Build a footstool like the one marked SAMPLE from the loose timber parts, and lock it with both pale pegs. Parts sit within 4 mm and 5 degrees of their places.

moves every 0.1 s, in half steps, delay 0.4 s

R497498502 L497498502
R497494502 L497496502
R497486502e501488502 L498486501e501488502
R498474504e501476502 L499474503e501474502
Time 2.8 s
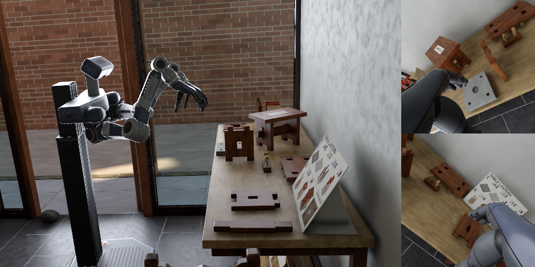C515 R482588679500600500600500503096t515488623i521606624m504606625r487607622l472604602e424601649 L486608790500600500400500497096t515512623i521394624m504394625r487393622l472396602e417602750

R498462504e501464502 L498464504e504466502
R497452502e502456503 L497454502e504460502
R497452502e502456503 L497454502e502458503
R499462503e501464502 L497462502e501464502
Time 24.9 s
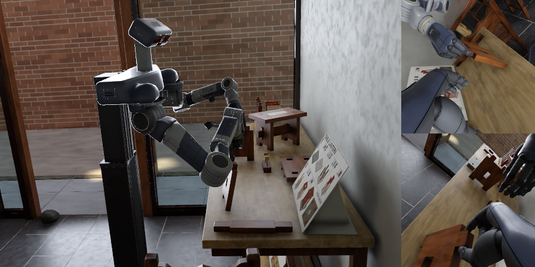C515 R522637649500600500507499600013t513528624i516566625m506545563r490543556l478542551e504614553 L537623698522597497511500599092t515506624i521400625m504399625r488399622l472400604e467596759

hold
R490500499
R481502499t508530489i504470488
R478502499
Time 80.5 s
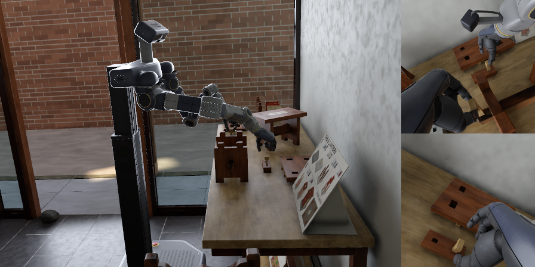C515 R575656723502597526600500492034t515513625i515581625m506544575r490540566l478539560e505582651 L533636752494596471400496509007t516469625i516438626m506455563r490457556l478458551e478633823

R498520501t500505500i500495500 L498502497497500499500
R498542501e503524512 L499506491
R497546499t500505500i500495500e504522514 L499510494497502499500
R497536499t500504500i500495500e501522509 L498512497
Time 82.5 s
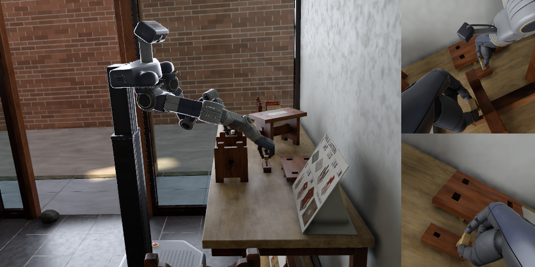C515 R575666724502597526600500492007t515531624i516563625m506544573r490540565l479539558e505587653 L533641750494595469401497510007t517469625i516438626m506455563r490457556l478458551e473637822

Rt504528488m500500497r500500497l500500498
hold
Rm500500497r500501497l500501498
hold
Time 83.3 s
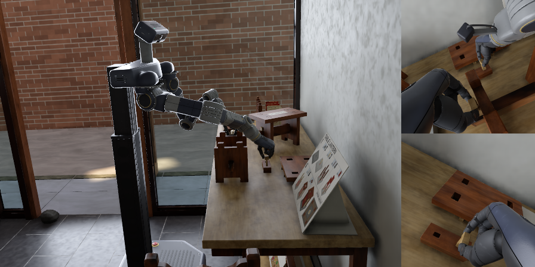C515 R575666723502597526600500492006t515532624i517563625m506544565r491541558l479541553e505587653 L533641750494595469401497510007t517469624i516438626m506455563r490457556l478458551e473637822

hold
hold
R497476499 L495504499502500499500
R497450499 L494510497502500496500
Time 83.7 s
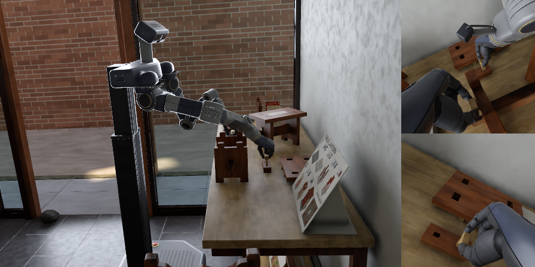C515 R575666724502597526600500492006t515532624i517563625m506545563r490542556l478542551e505587653 L533641749494595469401497510007t517469624i516438626m506455563r490457556l478458551e473637822

R490426494e496458481 L494520497
R481410488e492444475 L496530498e474508499
R476404482500502500500e486442469 L497538499
R470406476e478440462 L497538499t502470487i506532484
R469404474501500502500t505528488i504471487r500501499e473440462 L497530499e475508494
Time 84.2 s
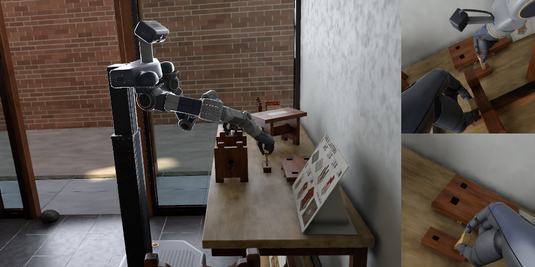C515 R575656723502597526600500492006t515532624i517563625m506545563r490542556l478542551e504582650 L533644749495595470401498510007t517469624i516438626m506455563r490457556l478458551e470638821

R466404474e470442464 L497520499
R463406473503500501500e464442463 L496512498
R458412471 L496510498
R449422460
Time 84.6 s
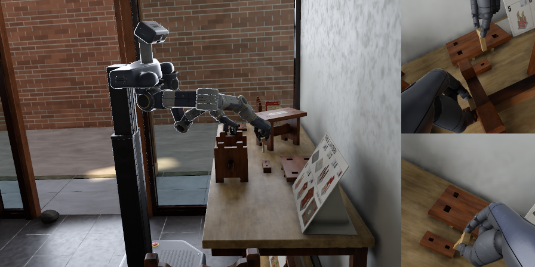C515 R569635718502597526600500491006t516532624i516563625m506545563r490542556l478542551e500568642 L533652749495595470401498510007t516469624i515438626m506455563r490457556l478458551e464641820

R437440451e441482446
R427462443501502502500e434512439
R422482437e426538432
R421492435503500501500t501528488e418542439
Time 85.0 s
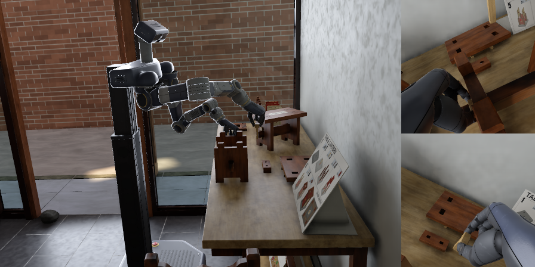C515 R560616711502596527600500491006t518532624i515562625m506545563r490543556l478542551e490557633 L533654749496595470401498510007t516469624i515439626m507455563r490457556l478458551e462641820

R419500436e406524446
R420510438e396514452
R425524442
R447554457
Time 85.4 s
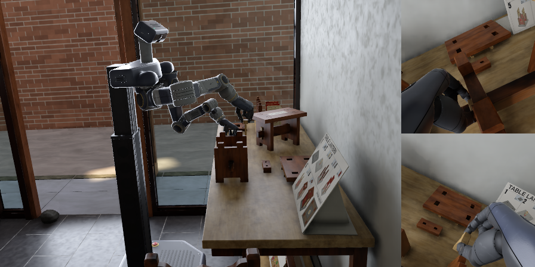C515 R543611698503596528599500490006t518532624i515562625m506545563r490543556l478542551e473562619 L533654749495595471401498510007t516469624i515439626m507455563r490457556l478458551e462640820

R471582478501502502500
R487592498e494558497 Le502498499
R496584514500500500500e514554504
R501556525
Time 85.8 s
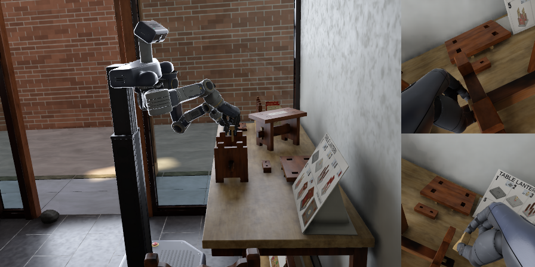C515 R528617685503596528599500490006t518532624i515562625m506545563r490543556l478542551e452568610 L533654749496595471400498510007t516469624i515438626m507455563r490457556l478458551e462641820

R501528530t500528488
R499510519
hold
hold
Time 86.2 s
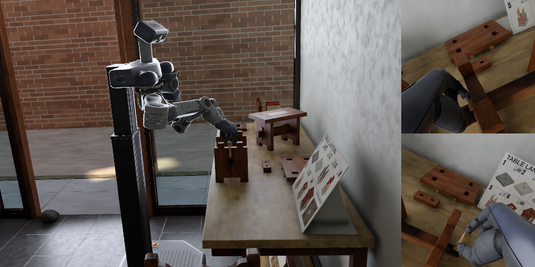C515 R527635687502596529599501489006t518532624i515562625m506545563r490543556l478542551e454580611 L533654749495595471401498510007t516469624i515439626m507455563r490457556l478458551e463641820

R498502501502500499500
R499506503
R499510503
R498514501
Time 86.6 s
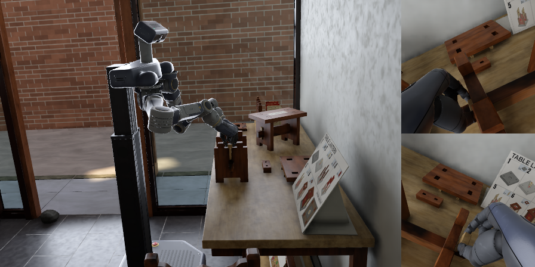C515 R527636690502596529599501489006t516532624i515563625m506545563r490543556l478542551e456582611 L533654749495595471401498510007t516469624i515439626m507455563r490457556l478458551e463641820

R498516501
R498516501
R498510501
R497504499
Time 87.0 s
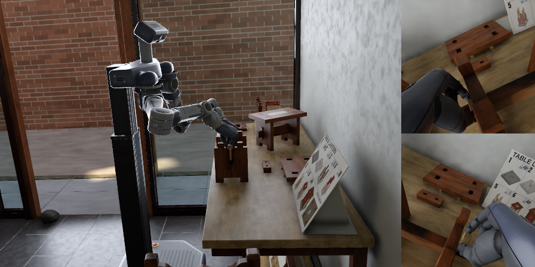C515 R527638690502596529599501489006t516532624i515563625m506545563r490543556l478542551e456584612 L533654749495595471401498510007t516469624i515439626m507455563r490457556l478458551e463641820

Ri506470486
R498500501
hold
hold
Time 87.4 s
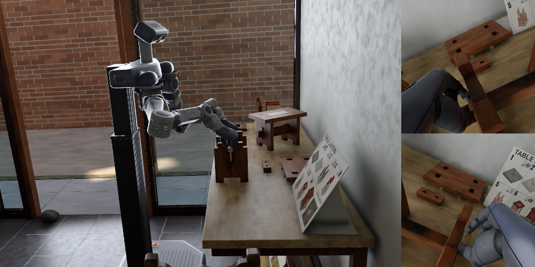C515 R527641690503596529599501489006t516532624i515563625m506545563r490543556l478542551e456586612 L533654749495595471401498510007t516469624i515439626m507455563r490457556l478458551e463641820

R499502503499500498500
R499510505496500498500
R496526505
R497538502e501520506
R498542501
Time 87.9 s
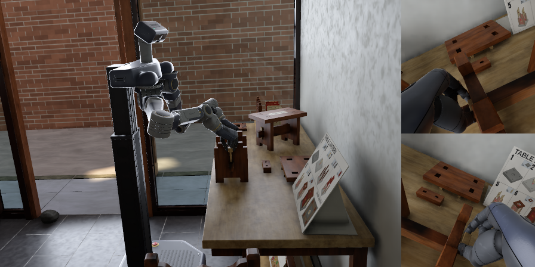C515 R527641690503596529599500489006t516532624i515563625m506545563r490543556l478542551e456587612 L533654749495595471401498510007t516469624i515439626m507455563r490457556l478458551e463641820

R498538501
R498530501
R498518501
R498510501
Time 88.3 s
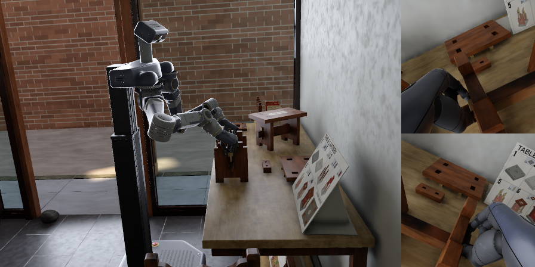C515 R527649691503596528599500489006t515532624i515563625m506545563r490543556l478542551e456591613 L533654749495595471401498510007t516469624i515439626m507455563r490457556l478458551e462640820

hold
hold
Rt502514496i503484495 L497502499500500500500t501484495i503517494
Rt500499500i500499500 Lt500499500i500501500
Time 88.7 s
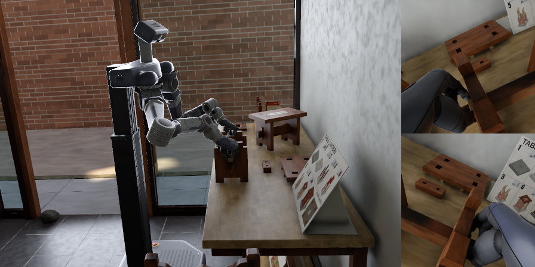C515 R527654691504596528599499489006t514532624i515563625m506545563r490543556l478542551e455595614 L533654749495595471401498510007t516469624i515439626m507455563r490457556l478458551e462640820

Rt500499500i500501500 Lt500502500i500499500
R498502501t500498500i500502500 Lt500503500i500498500
Rt500497500i500503500 Lt500503500i500497500
Rt500491500i500508500m500500502r500499502l500499501 Lt500507500i500493500m500500502r500501502l500501501
Rt501481500i500517500m500500504r500498506l501497503 Lt500514500i500486499m500503504r500500504l500500503
Rt501477500i500522500m500500506r500499504l500499504 L498498501t500520500i500480499m500501507r500501504l500501503
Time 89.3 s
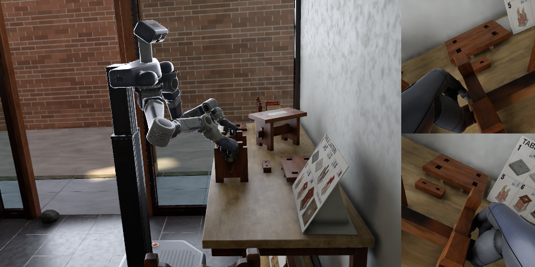C515 R527654691503596528599500489010t514530624i515565625m506545563r490543556l478542551e455595614 L533654749495595471401498510011t515471624i515436626m507455563r490457556l478458551e462641819

Rt501474500i500524500m500500506l500500504 Lt500523500i500477500m500501507l501502506
Rt501478499i500515500m500500505r500499505l501499504 Lt500518500i500482500m500499506r500503504
Rt502484498m500499505l501499504 Lr500502504l500500503
Rt502490498r500500504l501499503 Lm500499502l500500502
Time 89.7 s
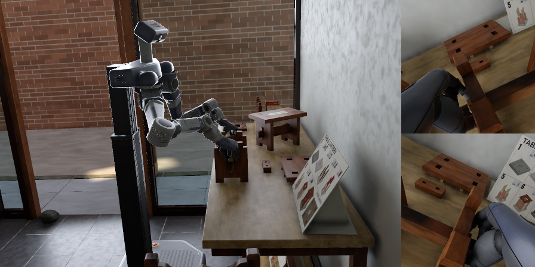C515 R527654691503596528599500489030t514516624i515578626m506545566r490541559l478540553e455595614 L532654749495595471401498510026t515482625i515425626m507457566r490457559l478459553e462641819

R496488498t502496499r500500502 L499486505r500500502
R497466490l500500501 L498466513r500500502
R498442485t501503501e497450488 L498442517
R497420483t499507502e496430486 L499422519
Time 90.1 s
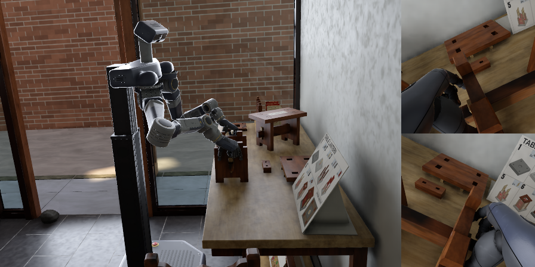C515 R527654691503596528599500489065t515491623i515598626m506544573r490540565l479539558e455595614 L533654748495595471401498510059t515503625i515403626m507457573r490460564l478461558e462641819

R497410483t499507502e493422488 L500410516
R496406486t499505501e490422492 L500406516
R497418490 L498416513
R496440493 L499438510
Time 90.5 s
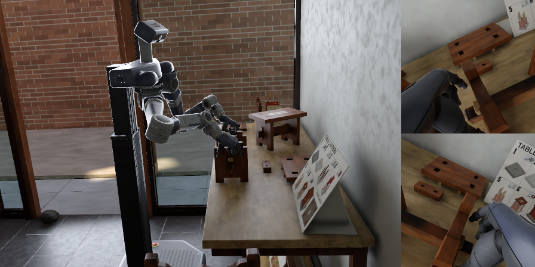C515 R527645688504596528599499489066t516490623i515597626m506544574r490540566l478539559e454585611 L533644751496595471400498510059t515504625i515403626m506456574r490460566l478461560e470637822

R497464495 L499464505
L497486502
hold
R498500501
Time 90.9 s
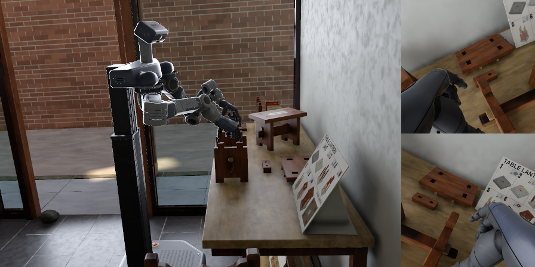C515 R527626685504596528599499489059t515496625i515597626m506544574r490540566l478539559e451571610 L533625754496595471400499510059t515504625i515403626m506456574r490460566l478461560e486628826

hold
hold
hold
L499500503
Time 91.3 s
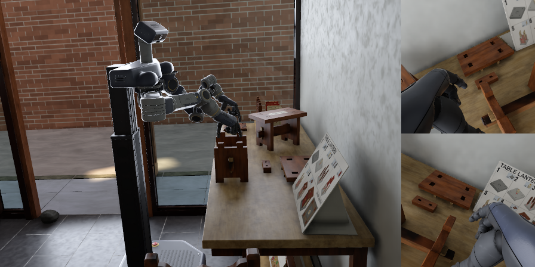C515 R526623684503596528599500489059t515496625i515597626m506544574r490540566l478539559e450570610 L533623755495595471401498510059t515504625i515403626m506456574r490460566l478461560e487627826

L500500504
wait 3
B504499500
B514495500
B527490500
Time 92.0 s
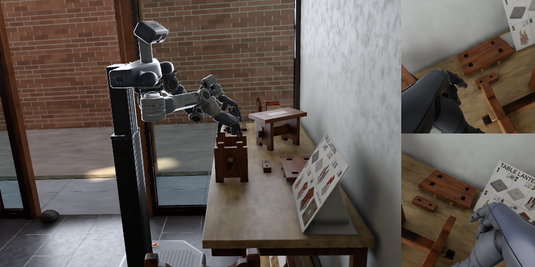C515 R526623684503596528599500489059t515496625i515597626m506544574r490540566l478539559e450570610 L533623755495595471401498510059t515504625i515403626m506456574r490460566l478461560e487627826

B537487500
B541487499
R505502497 B537488499
B527491500
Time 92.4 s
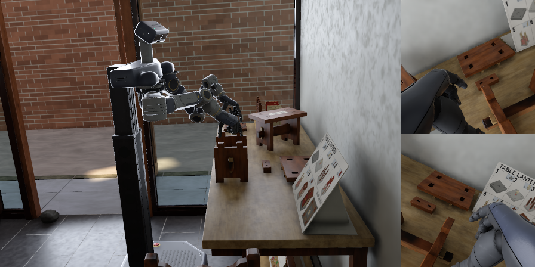C515 R531622683504596527599499489059t515496625i515597626m506544574r490540566l478539559e456570607 L538622753496595470400499510059t515504625i515403626m506456574r490460566l478461560e493627823

B512496500
hold
hold
hold
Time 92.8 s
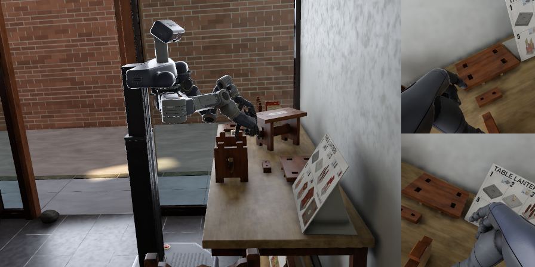C515 R549624674503596528599500489059t515496625i515597626m506544574r490540566l478539559e471570600 L556624744495596471401497510059t515504625i515403626m506456574r490460566l478461560e508627816

hold
hold
hold
hold
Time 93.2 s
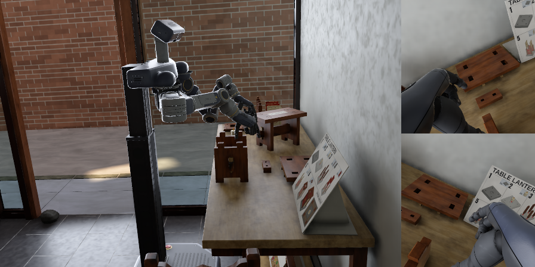C515 R546622675504596528599499489059t515496625i515597626m506544574r490540566l478539559e471570600 L553622746496595470401499510059t515504625i515403626m506456574r490460566l478461560e508627816

hold
hold
hold
Re502524499
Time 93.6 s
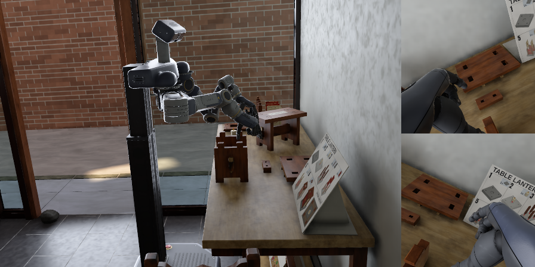C515 R548623674503596528599500489059t515496625i515597626m506544574r490540566l478539559e471570600 L555623745495596471401498510059t515504625i515403626m506456574r490460566l478461560e508627816

Re504558502
Re501568502
Re505570509
Re503572510
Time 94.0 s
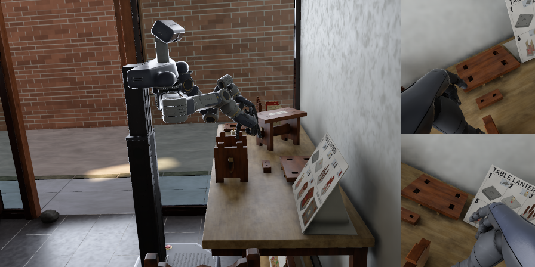C515 R548623675503596528599500489059t515496625i515597626m506544574r490540566l478539559e471572600 L555623745495595471401498510059t515504625i515403626m506456574r490460566l478461560e508627816

Re506570515
R499496503e510560517 L503502501
R501474502e518522511 L518512499502500499500
R500450500e520480498 L536526495
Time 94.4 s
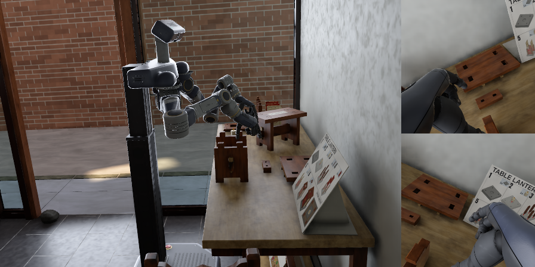C515 R548623674504596528599499489059t515496625i515597626m506544574r490540566l478539559e472588601 L555623745495595471401498510059t515504625i515403626m506456574r490460566l478461560e508627816

R503424501e533452497 L558542492504500500500
R505404501e536436495 L573552490506500499500
R505394504 L582556489505498497500
R505392504 L583558488505498497500
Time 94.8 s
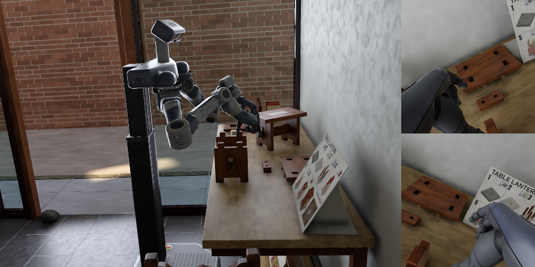C515 R548617674504596528599499489059t515496625i515597626m506544574r490540566l478539559e474593603 L559626744496596472401498510059t515504625i515403626m506456574r490460566l478461560e508627816

R504392502 L582558487505500497500
R505392504498500501500e532424511 L583558488505500497500e531488482
R516394507e539426519 L583558488505498497500e535484480
R531402510497498499500e563454533 L583556488507498496500e537482472
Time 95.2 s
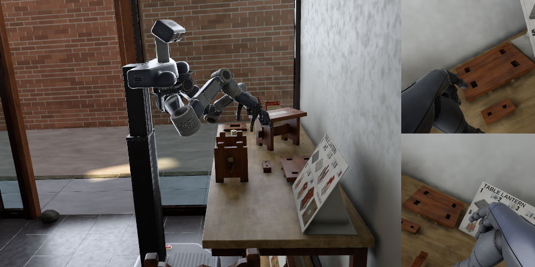C515 R550595675504596528599499489059t515496625i515597626m506544574r490540566l478539559e483579603 L577638742496597476400498510059t515504625i515403626m506456574r490460566l478461560e512627812

R559428514497498499500e582478545 L583556488e537482464
R586456520496500500500e582484554 L586556489504498495500e540480461
R600478520494500501500e571480554 L582556489507498496500
R604494523494500501500e557480550 L575550489
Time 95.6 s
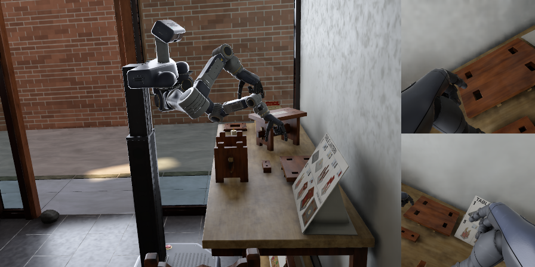C515 R554571676503596526599499489059t515496625i515597626m506544574r490540566l478539559e493564607 L596652739496598481400498509059t515504625i515403626m506456574r490460566l478461560e519623807

R602500524495500499500e555482554 L555536491502500496500
R601500522494500497500e553484559 L536522495
R603500521494500497500e553484567 L517510497501498497500
R605502522495500499500e550484573 L504500500501498497500
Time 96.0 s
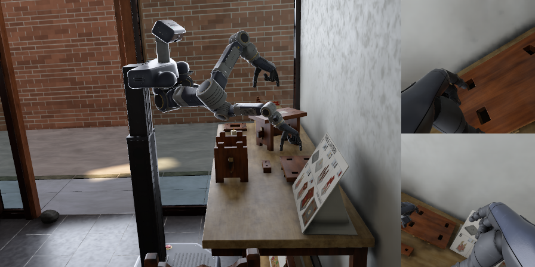C515 R575565680501597523600501490059t515496625i515597626m506544574r490540566l478539559e509560619 L614665737497599485400498509059t515504625i515403626m506456574r490460566l478461560e528618798

R603514521495500499500
R595532521494500497500
R571562514494500497500
R543588507
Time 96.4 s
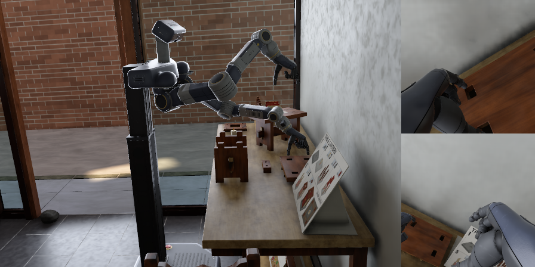C515 R598565685501598519600501491059t515496625i515597626m506544574r490540566l478539559e520555634 L620668736499599486400500508059t515504625i515403626m506456574r490460566l478461560e531617794

R521604500e507552489
R505608497499500498500
R496608498
R496608500
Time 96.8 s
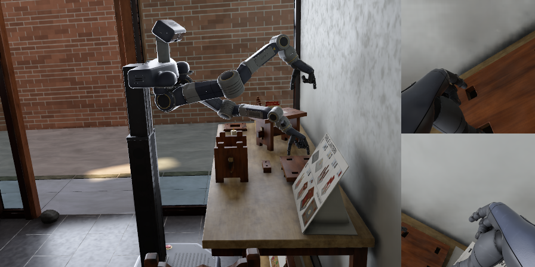C515 R615578689500599516600501491059t515496625i515597626m506544574r490540566l478539559e527560645 L620668736499599486400500508059t515504625i515403626m506456574r490460566l478461560e530617794

R498606501e492558486
R498606501e492552491
R497606499
R496606500
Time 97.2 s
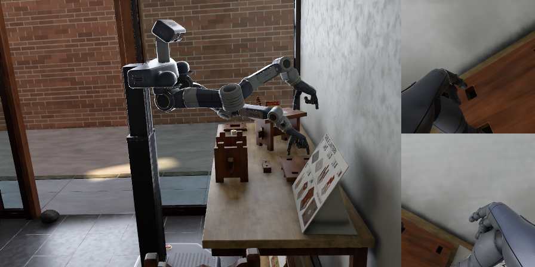C515 R616602688501599515600500492059t515496625i515597626m506544574r490540566l478539559e526574639 L619668736499599486400500508059t515504625i515403626m506456574r490460566l478461560e530617794

R496606500497500499500
R497606499e493548508
R498606501e493544511
R498604501e494546517
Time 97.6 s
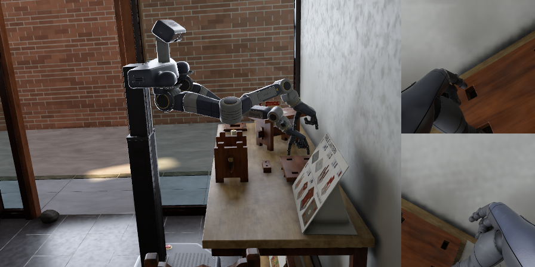C515 R616626688501599515600500492059t515496625i515597626m506544574r490540566l478539559e524586638 L620668736499599486400500508059t515504625i515403626m506456574r490460566l478461560e530617794

R497602502e493546520
R496594500e497542523
R497572499
R497546499
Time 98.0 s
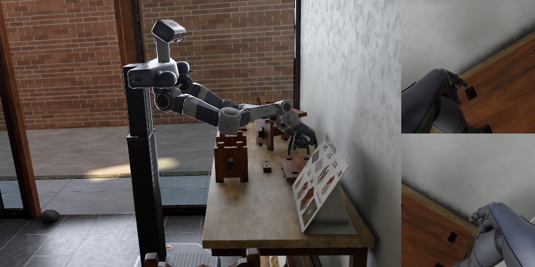C515 R616650688501599514600500492059t515496625i515597626m506544574r490540566l478539559e522597640 L620668736499599486400500508059t515504625i515403626m506456574r490460566l478461560e530617794

R496522500
R497506499
hold
hold
